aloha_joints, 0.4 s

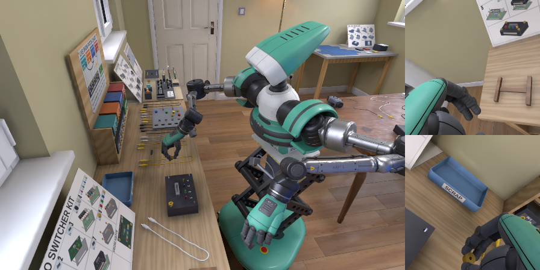R joints 83 48 -80 122 41 -89 83, 505 -120 107, 0 0 -100, 98 -20 0, 7, tips 15 36 124, 24 57 126, 5 58 125, -10 43 56, -22 42 51. L joints 68 112 -54 131 72 -61 54, 420 431 201, 1 0 -100, -92 -39 -1, 25, tips 15 -27 124, 24 -67 125, 6 -67 125, -10 -40 66, -22 -39 59. Torso joints 189. Base. Camera 713 768 805, -31 -78 -54, -93 37 1
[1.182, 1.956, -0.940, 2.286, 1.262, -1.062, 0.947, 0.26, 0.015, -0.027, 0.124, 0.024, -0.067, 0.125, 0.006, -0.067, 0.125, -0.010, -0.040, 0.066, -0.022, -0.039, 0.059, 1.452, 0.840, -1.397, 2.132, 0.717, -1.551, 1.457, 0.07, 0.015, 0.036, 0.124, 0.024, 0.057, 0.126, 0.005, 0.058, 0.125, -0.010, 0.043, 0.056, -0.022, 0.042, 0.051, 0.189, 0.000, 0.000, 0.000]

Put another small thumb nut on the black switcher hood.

[1.180, 1.955, -0.943, 2.285, 1.259, -1.058, 0.948, 0.26, 0.015, -0.026, 0.125, 0.024, -0.067, 0.125, 0.006, -0.067, 0.125, -0.010, -0.040, 0.066, -0.021, -0.039, 0.059, 1.467, 0.497, -1.435, 1.982, 0.672, -1.688, 1.586, 0.00, 0.016, 0.053, 0.118, 0.021, 0.048, 0.122, 0.005, 0.048, 0.121, -0.010, 0.043, 0.056, -0.021, 0.041, 0.051, 0.190, 0.000, 0.000, 0.000]
